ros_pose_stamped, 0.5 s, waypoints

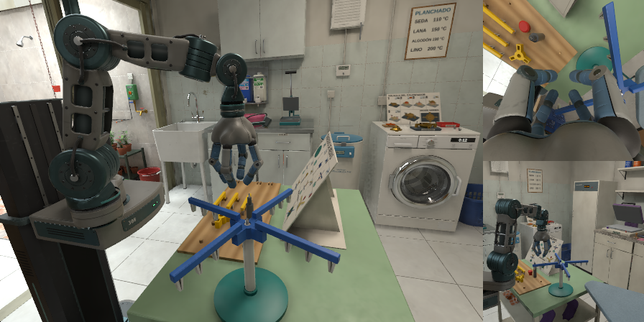R 491 33 241, 0 -1 -100, -5 -100 1, 38, tips 0 -29 158, 28 0 158, 0 28 158, -28 0 158. Base. Camera 676 -520 471, -28 91 -30, 96 28 -5
pose: {position: {x: 0.4911, y: 0.0327, z: 0.2406}, orientation: {x: 1.000, y: -0.027, z: -0.002, w: 0.003}}
gripper: {position: 0.0379}
thumb: {thumb_x: 0.0000, thumb_y: -0.0286, thumb_z: 0.1578}
index: {index_x: 0.0279, index_y: 0.0000, index_z: 0.1577}
middle: {middle_x: 0.0000, middle_y: 0.0283, middle_z: 0.1576}
ring: {ring_x: -0.0284, ring_y: 0.0000, ring_z: 0.1578}
base: {forward: 0.0000, left: 0.0000, turn_left: 0.000}

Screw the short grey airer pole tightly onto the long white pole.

pose: {position: {x: 0.4925, y: 0.1039, z: 0.2098}, orientation: {x: 0.935, y: 0.354, z: -0.002, w: 0.001}}
gripper: {position: 0.0404}
thumb: {thumb_x: 0.0000, thumb_y: -0.0296, thumb_z: 0.1578}
index: {index_x: 0.0289, index_y: 0.0000, index_z: 0.1576}
middle: {middle_x: 0.0000, middle_y: 0.0298, middle_z: 0.1576}
ring: {ring_x: -0.0285, ring_y: 0.0000, ring_z: 0.1578}
